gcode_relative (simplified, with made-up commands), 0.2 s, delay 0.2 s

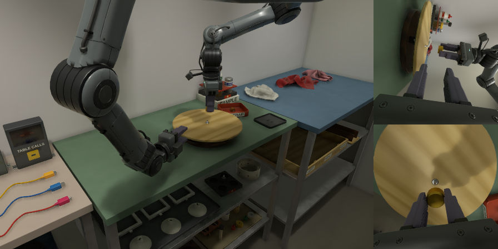R 360 -94 129, 0 0 -100, 94 -35 0, 33. L 234 86 103, 60 -80 -2, 1 -2 100, 34. Base. Camera -534 423 569, 81 -37 -45, -42 -91 1

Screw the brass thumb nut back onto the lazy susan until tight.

T1 G91 G1 X0.1 Y0.9 Z-3.1 A0.0 B0.0 C0.0 S0.0
